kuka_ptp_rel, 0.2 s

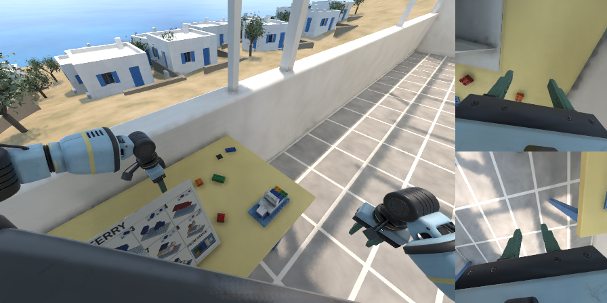R joints 24 44 -18 107 48 -103 62, 389 -370 142, 0 1 -100, 61 79 1, 40. L joints 84 56 -97 90 80 -69 -1, 466 362 146, 0 0 -100, 61 79 0, 72. Torso joints 508. Base. Head 10 44. Camera 109 14 717, 71 13 -69, 18 -98 0

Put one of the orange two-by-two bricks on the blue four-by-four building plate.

R: PTP_REL {A1 0.08, A2 -0.03, A3 -0.04, A4 -0.21, A5 0.01, A6 0.05, A7 -0.11}
L: PTP_REL {A1 0.00, A2 -0.14, A3 0.00, A4 -0.16, A5 0.03, A6 -0.04, A7 -0.02}
SET_base({forward -39.4, left 28.9, turn_left -0.10})
